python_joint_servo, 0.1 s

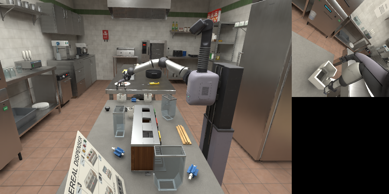R joints 121 47 28 63 -74 -36 36, 627 -423 127, 0 0 -100, 91 -42 0, 81, tips 13 -9 104, 20 86 105, 5 89 105, -8 34 56. Torso joints 736. Base. Camera 436 1031 563, -2 -94 -33, -100 2 2
arm.servo_j([2.115, 0.821, 0.487, 1.097, -1.293, -0.630, 0.625])
arm.gripper.move(0.081)
arm.move_thumb(0.013, -0.009, 0.104)
arm.move_index(0.020, 0.086, 0.105)
arm.move_middle(0.005, 0.089, 0.105)
arm.move_ring(-0.008, 0.034, 0.056)
torso.move(0.736)
base.move(0.000, 0.000, 0.000)

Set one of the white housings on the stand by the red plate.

arm.servo_j([2.074, 0.813, 0.478, 1.092, -1.297, -0.586, 0.645])
arm.move_thumb(0.013, -0.011, 0.103)
arm.move_index(0.020, 0.089, 0.104)
arm.move_ring(-0.008, 0.034, 0.055)
